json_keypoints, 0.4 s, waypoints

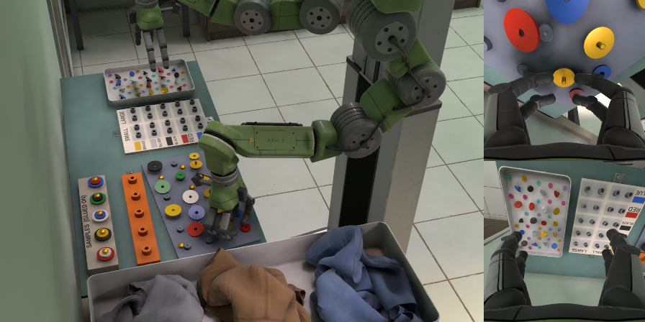R 395 -418 164, 0 0 -100, 0 100 0, 126, tips 18 -74 147, 18 74 147, -18 74 147, -18 -74 147. L 388 166 14, -7 10 -99, -81 -59 0, 27, tips 18 21 131, 18 -23 131, -18 -21 131, -18 20 131. Base. Camera 803 1208 1174, -30 -70 -65, -92 38 0
{"right": {"points": [394.9, -418.4, 284.0, 394.7, -491.3, 164.0, 394.7, -345.2, 164.1], "thumb": [18.4, -73.9, 146.7], "index": [18.4, 73.7, 146.7], "middle": [-18.4, 73.7, 146.7], "ring": [-18.4, -73.7, 146.7]}, "left": {"points": [396.7, 154.3, 133.2, 369.0, 152.2, 14.1, 407.3, 180.2, 14.1], "thumb": [18.4, 20.6, 131.0], "index": [18.4, -22.9, 131.3], "middle": [-18.4, -21.0, 130.7], "ring": [-18.4, 20.4, 130.7]}, "base": [0.0, 0.0, 0.000]}

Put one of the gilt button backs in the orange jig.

{"right": {"points": [394.7, -418.4, 284.0, 394.6, -491.3, 163.9, 394.7, -345.2, 164.1], "ring": [-18.4, -73.6, 146.7]}, "left": {"points": [396.7, 154.4, 132.9, 375.2, 156.9, 13.8, 400.9, 175.7, 13.8], "thumb": [18.4, 18.8, 128.8], "index": [18.4, -15.0, 127.8], "middle": [-18.4, -13.8, 127.7], "ring": [-18.4, 13.2, 127.7]}, "base": [0.1, 0.0, 0.000]}
